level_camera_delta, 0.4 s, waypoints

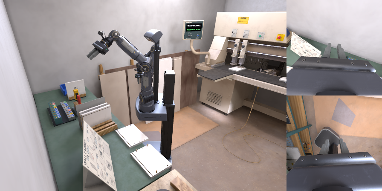R -49 790 2031, -1 100 0, 73 0 69, 34. L -355 262 1149, -69 53 -50, -68 -23 70, 20. Base. Camera 946, 0 43 90, 100 1 0

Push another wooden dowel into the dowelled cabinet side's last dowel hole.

R500500500 L426528635508510499500 B500500500
